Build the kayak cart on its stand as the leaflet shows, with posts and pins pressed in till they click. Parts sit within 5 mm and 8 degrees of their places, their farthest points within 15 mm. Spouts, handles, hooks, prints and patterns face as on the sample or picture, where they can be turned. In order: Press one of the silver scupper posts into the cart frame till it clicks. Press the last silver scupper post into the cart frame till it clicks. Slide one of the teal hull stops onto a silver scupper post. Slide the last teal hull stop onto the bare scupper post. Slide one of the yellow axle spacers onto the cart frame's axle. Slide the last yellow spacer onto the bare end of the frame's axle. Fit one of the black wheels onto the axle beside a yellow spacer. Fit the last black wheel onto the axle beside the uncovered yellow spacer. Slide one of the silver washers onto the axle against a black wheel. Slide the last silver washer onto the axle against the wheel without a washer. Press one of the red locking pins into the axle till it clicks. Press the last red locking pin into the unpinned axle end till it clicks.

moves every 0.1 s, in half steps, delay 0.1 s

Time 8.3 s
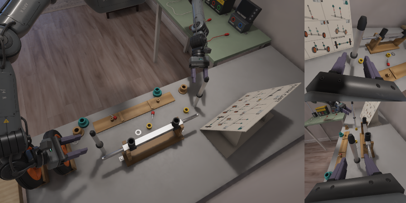C558 R440673304572550548555500417052e390597351 L569684392506550414400500493052e571641528

hold
R514508509 L503508484
R529516521 L504516470
R536520523 L505520461501502498500
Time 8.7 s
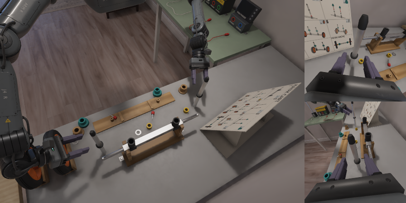C558 R443675306572550548556500417052e389597351 L569686388506550414400500493052e570644525

R536520523 L505522461
R533520522502500501500 L504520465
R524518517 L501516473
R517514512 L501512479
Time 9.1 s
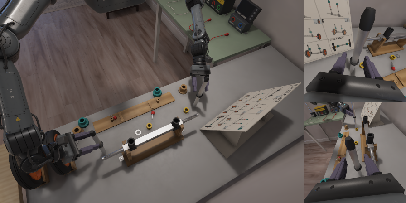C558 R450679311572550548556501417052e389599352 L570690381506550414400500494052e569649517

R512510508 L501508485
R507504505
hold
hold
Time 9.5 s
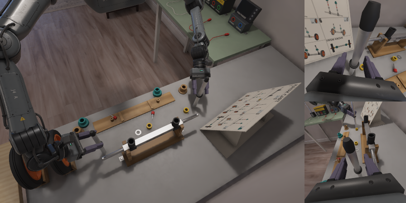C558 R451681312572550548556501417052e389600352 L570691379506550414400500494052e568650515

R500500500500502500460 L500500500500500500460
R500500500500500500460 L500500500500500500460
R498500499500500500460 L500500500500500500460
hold
R500500500
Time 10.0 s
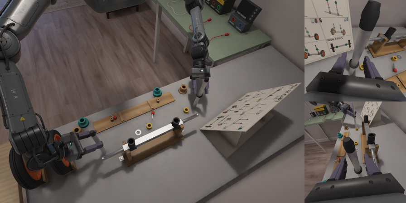C558 R451681312572550548555501417046e388600352 L570691379506550414400501494051e568650516

R499500502500500500461 L500500500500500500460
L500500500500500500471
R500500500
hold
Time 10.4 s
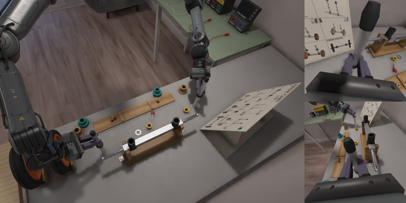C558 R451681312572550548555501417019e388600352 L570691379506550414400501494019e568650515

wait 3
R502480501 L499480497e500500500
R504458499500502500500 L496460494499500502500
R516434497500506500500 L485438476499502504500
R528416497500512500500 L472426459497504503500
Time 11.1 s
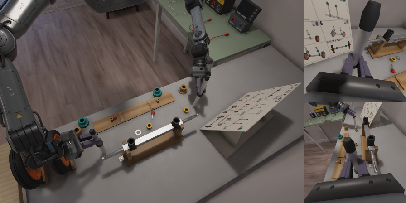C558 R452675312573550547554501416019e384594352 L569685378505550414400499494019e569649514

R539408497498516499500 L460424444497504503500
R545408499500520500500 L452428437497504503500
R551408499500524500500 L453428435497504501500
R558410499498526499500 L452430437500506500500e494512413
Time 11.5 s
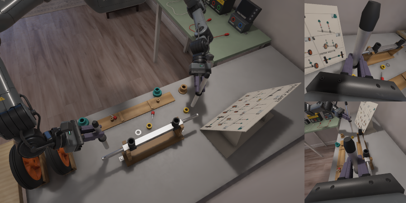C558 R461655312578551536542501409019e372588357 L560669365501548412400497497019e570652499

R561414500498528499500 L450432436503506499500
R566418499501530498500 L451436434503506499500
R569430496501530498500 L449438434503506499500
R570448494499530497500 L446440435503504499500e480492398
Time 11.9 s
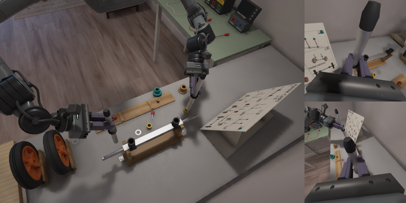C558 R475636312584551518521500402019e367587359 L549654351498550413400498501019e569652477

R558478492499524496500 L446444437501504498500e474490404
R538504494501516498500 L444454441501504498500e474486415
R520518496501508498500 L456474451501504498500e479488440
R509518499 L466494463
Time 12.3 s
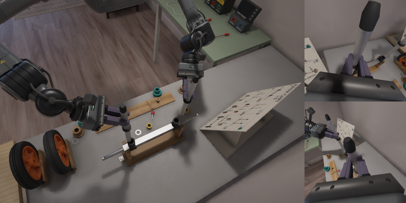C558 R486633310587550505506499400019e368589358 L537643337496551414400500504019e563649459

R500514500 L481510481
R500504500 L494516494
L498510499
hold
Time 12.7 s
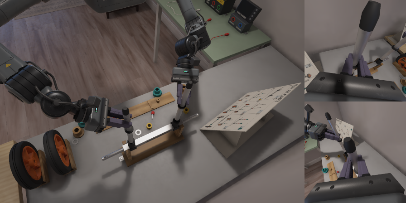C558 R487635310587549504505499400019e369589358 L534645334496551414400500505019e562649457

L500500500
hold
hold
hold
R498508499501502503500 L500508500498500499500
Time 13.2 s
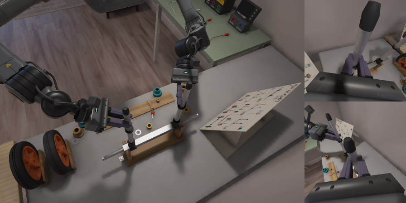C558 R487635310587549504505500400019e369589358 L534645334496551414400500505019e562649458

R498516499 L500516500
R499518502 L500518500
R500516500 L500514500
R500516500 L500514500
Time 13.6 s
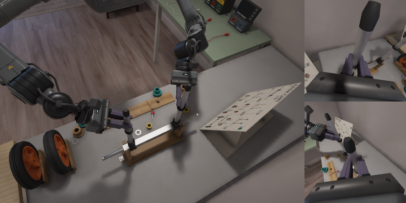C558 R487638310586550504505500400019e369590358 L534649333496550413400500505019e563650460

R500516500 L500514500500502500500
R500508500 L500508500
hold
hold
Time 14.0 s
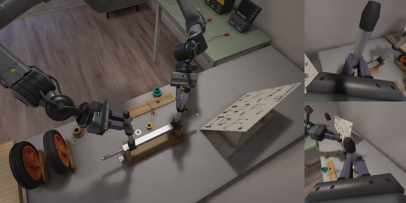C558 R487641310586550504505500400019e369591358 L534651333495550413400500506019e563650461

hold
R500516500
R500532500
R500534500
R499526502e503502497
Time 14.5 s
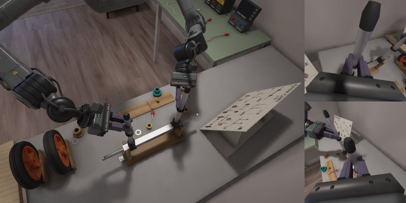C558 R487645310586550504505500400019e370593358 L534651333495550413400500506019e563650461

R497524501501500503500
R497524503502500505500
R496532505
R495538509502502507500
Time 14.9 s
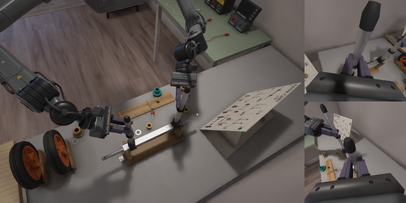C558 R487647310586551505505501400019e370593358 L534651333495550414400500506019e563650460

R493538508
hold
hold
R496526505502500505500
R497514503501502503500
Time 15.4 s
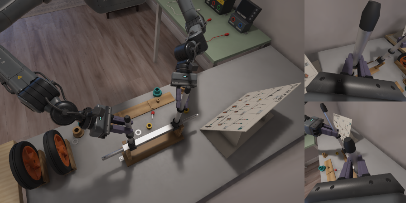C558 R487648310586550504505500400019e370593358 L534651333495550414400500506019e563650460

R497506501
R500502500501500503523
R498500499
R498500499
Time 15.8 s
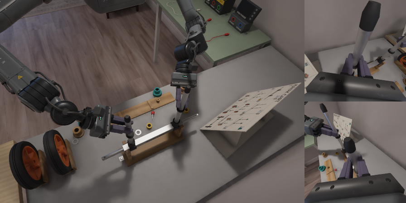C558 R487648310586551504505500400019e370593358 L534651333495550413400500506019e563650460

hold
hold
hold
hold
hold
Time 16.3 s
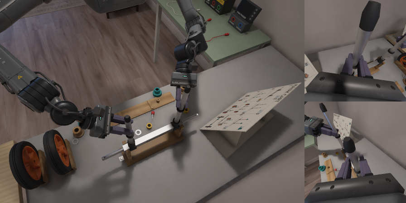C558 R487648310586551504505500400041e370593358 L533651333495550413400500506019e563650460

R502500501500500500500
hold
R498500499 L500502500
R485492499 L500516500
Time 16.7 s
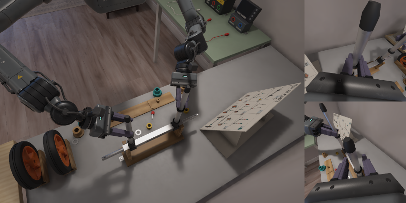C558 R487648310586551504505500400042e370593358 L534651333495550413400500506019e563650460

R473484499 L500530500
R468482500 L499532502
R469482498 L499526502
R477484498 L499524502502500501500e493508508
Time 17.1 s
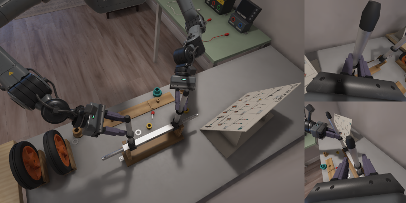C558 R481645310586551504505500400042e367592360 L534656334495550413400500506019e563651462

R484490499 L499526502504500499500
R492496499 L499532504506500500500
L500542506506500500500
L499550508509500499500
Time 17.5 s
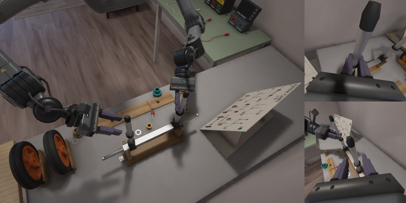C558 R479642310586551504505500400042e364590361 L534658333495550414400499506019e563651463

L499556508
L499556508511500498500
hold
hold
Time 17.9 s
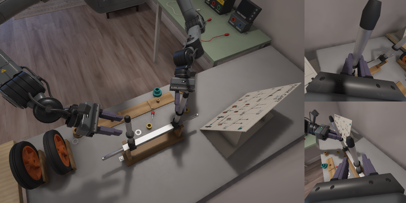C558 R479642309586551504505500400042e364590361 L534658333495549413400500506019e563652464

hold
hold
R495502507
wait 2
R498502506
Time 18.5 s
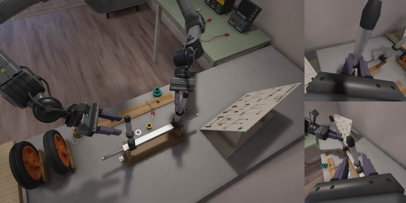C558 R478642310586551504505500400042e364590361 L534658333495549413400500506019e563652464

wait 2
L500536506509500499500
L501520504504500499500
L499510502502500501500
L500502500500500500523
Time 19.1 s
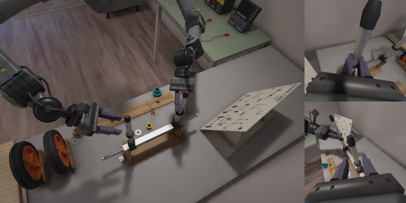C558 R478643310586551504505500400042e364591361 L534658333495549413400500506019e563652464

L500500500
hold
hold
hold
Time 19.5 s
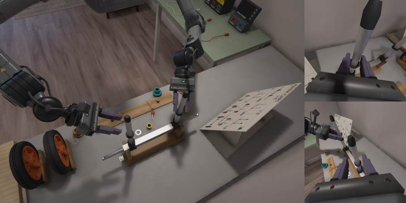C558 R478643310586551504505500400042e364590361 L534658333495549413400500506042e563651464

hold
R497504501 L499498502
R487512508500502500500 L501490515
R471524516500504500500 L503482533500500500518e504506525
R455540525500506500500 L503478547
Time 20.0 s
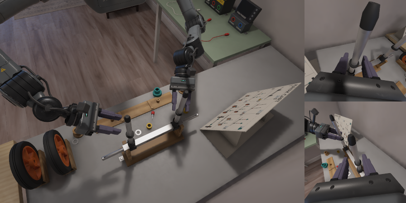C558 R476644311586551503504500400042e361591363 L534656336495549413400500506042e564652466

R442552533501508498500 L500482555498500499500
R432558538501508498500 L492504567494496500500
R429560541500508500500 L483530579490494499500
R429560541500508500500 L476554581488492498500e495520606
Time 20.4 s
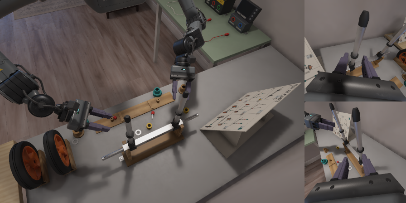C558 R465654318586550499499500400042e352593370 L534654347496547412400500505042e566653475

R429560539499508497500 L475564578484492497500e479522603
R429560539499506497500 L474570576484490497500
R429560541500506500500 L476570576484490497500
R429562539500508500500 L476570576484490497500
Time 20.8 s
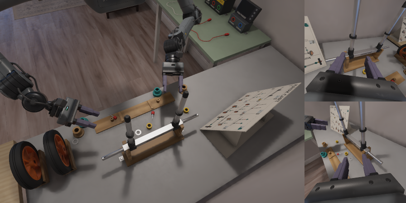C558 R447669328586550493492500400042e341592382 L527669366503537407400502498060e561658502

R429562539501508498500 L476570576484488497500
R429560539501508498500 L476570576484488497500
R429560539501508498500 L474568576484490499500
R429560539501508498500 L476568576484490497500
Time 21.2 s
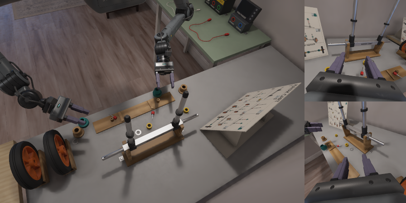C558 R433680335586549488487500401042e338591387 L522682381510527404401504491060e554660513

R429560539500508500500 L476568576484490497500
R429560539498508499500 L472568575484492497500
R429562539499508497500 L475568574484492499500
R436560537501508498500 L475566572484490499500
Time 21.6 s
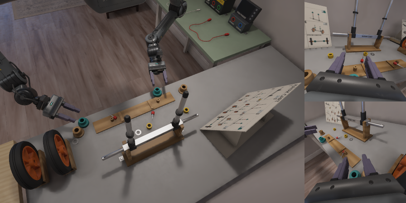C558 R417694344586548483481500402042e336592390 L517698399517515403401504483060e544660524

R444558534501508498500 L477564566484490497500
R462552525500506500500 L481556549486492497500
R484542516500504500500 L490544528490494499500
R503528503 L499528504
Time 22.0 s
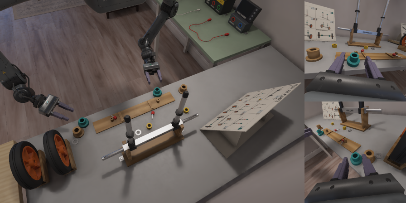C558 R405707352585547478475500403042e339600387 L511713414524502403403504476060e529663527

R511518499 L504514489498498499500
R508508496500502500500 L504504489
hold
hold
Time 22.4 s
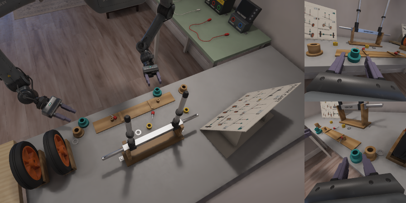C558 R406711352585547477474500403042e341602385 L512715412525500403403504475060e527664525

L500500500
hold
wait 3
R503500499
R503500497
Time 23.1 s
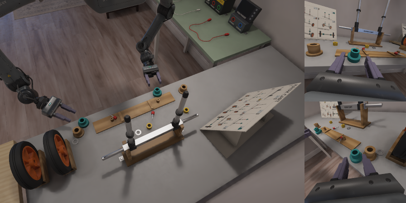C558 R406711352585547477474501403042e341602385 L512715412525500403403504475060e527664525

hold
hold
hold
R516508497 L504500482498500499500
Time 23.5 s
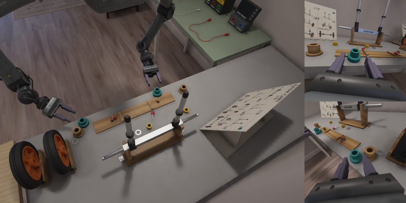C558 R407711351585547477474501403042e341602385 L512715412525500403403504475060e527664525

R532514492498498499500 L510500465496500499500
R543518487 L514498454
R542520489 L514498454498500499500
R536518493 L509500461
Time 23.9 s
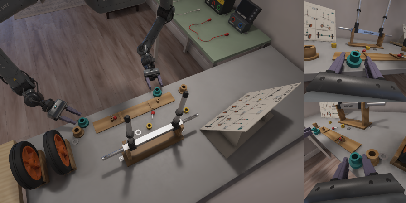C558 R415714350586547478475500403042e344607382 L514715404525498403403504475060e527666519

R530516493 L509500469
R521512495 L506500477
R514508496 L503500484
R507504498 L501500492
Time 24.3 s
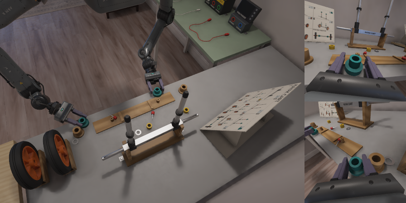C558 R420717348586547478475500403042e347610381 L516715398525498403403504475060e527667515

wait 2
R500500500500500500460 L500500500500500500460
R498500499500500500460 L500500500500500500460
R498500499500500500460 L500500500500500500460
hold
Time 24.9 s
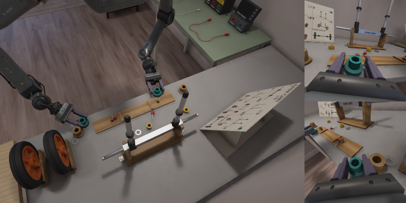C558 R420717348586547478475500403042e347611381 L516715398525498403403504475060e527667515

R500500500500500500467 L500500500500500500460
L500500500500500500460
hold
hold
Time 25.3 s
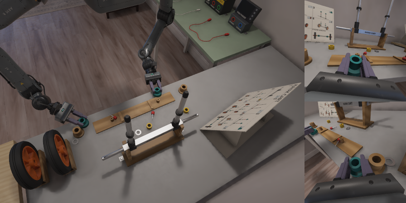C558 R420717348586547478475500403032e347611381 L516715398525498403403504475033e527667515

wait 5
R502482501 L500480500
R506462500 L503458499
R515446494 L511436493
R522436491 L520420486503500499500
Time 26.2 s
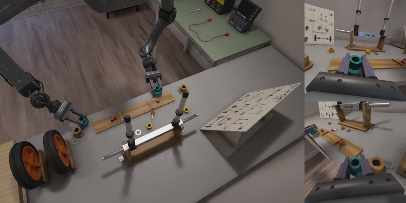C558 R421710348585547477475500403032e344605382 L517707397525498403403504474033e532666518

R534424486 L529412478503502499500
R542414483 L535410472502502501500
R548408483 L541410468504502501500
R549406481 L541412466504502499500
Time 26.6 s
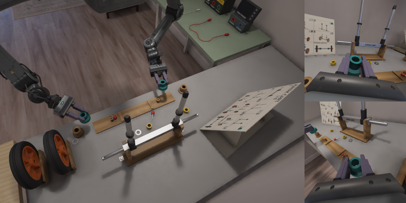C558 R429694345585547477474500403032e340597386 L523690392525501403403504476033e540663519

R551408482 L538414462504502499500
R550410479 L535414461504502501500e551486475
R548408476 L529410459504502501500e558484461
R551408475500502500500 L524410460504502501500e556484454
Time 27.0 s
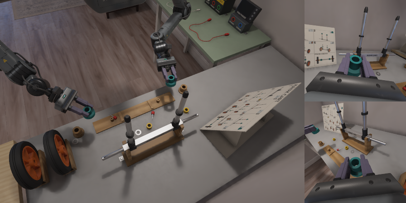C558 R440674341585547478475500403032e336589390 L531670384523504403403505477033e552660516

R551408475 L519410458504502501500e547486449
R550408473 L515408457503502503500e535490447
R548408470500502500500 L511408455503502503500e525496447
R550410471 L508410452503502503500
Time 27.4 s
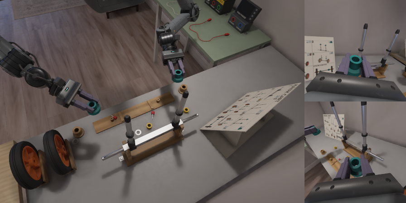C558 R452651334585547476473500404032e336587390 L535648373521508403402504479033e563657502

R550412471499502502500 L505412449503502503500
R550412466497504501500 L505416442503504503500
R553412463498504499500 L503422436503504503500
R557416463500504500500 L501426430506502502500
